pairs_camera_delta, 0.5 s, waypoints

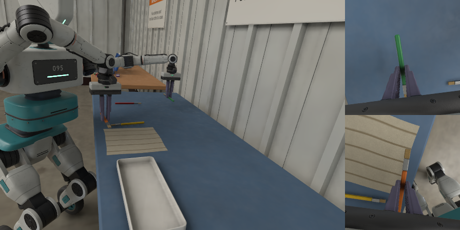R -312 14 977, -11 94 33, -87 7 -48, 13. L -27 -133 1488, -11 94 33, -92 4 -40, 13. Base. Camera 465, 11 -94 -33

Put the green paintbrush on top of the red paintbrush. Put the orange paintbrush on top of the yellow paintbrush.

R: position x=+0 y=+0 z=+0 rotation rx=+0.1 ry=+0.1 rz=+0.0 grip=-13 | L: position x=+0 y=+0 z=+0 rotation rx=+0.2 ry=+0.0 rz=+0.1 grip=-13 | base forward=+0 left=+0 turn_left=+16.0
